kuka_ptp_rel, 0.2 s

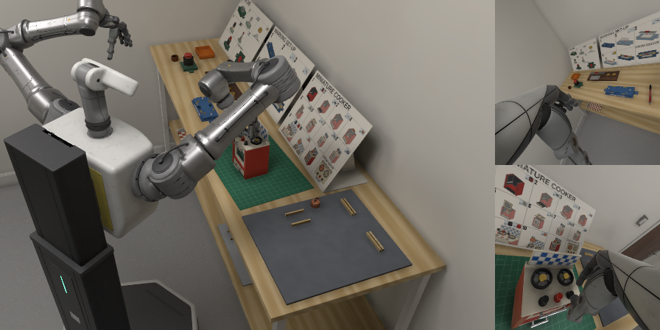R joints 115 45 -105 105 -88 97 -36, 540 -143 173, 1 -3 -100, 35 -94 3, 9, tips 17 33 122, 18 69 124, 7 47 79, -11 43 70. L joints 67 102 -24 136 95 -96 74, 465 381 378, 0 0 -100, -95 -32 0, 104, tips 9 10 133, 25 -112 135, 6 -113 135, -11 -113 131. Torso joints 623. Base. Camera -575 -926 1148, 64 44 -63, 59 -81 3

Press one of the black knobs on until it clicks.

R: PTP_REL {A1 0.72, A2 0.11, A3 0.10, A4 1.17, A5 -1.49, A6 -0.03, A7 -2.26}
R: GRIP(8.8)
L: PTP_REL {A1 0.01, A2 -0.08, A3 -0.03, A4 -0.04, A5 -0.05, A6 -0.04, A7 -0.01}
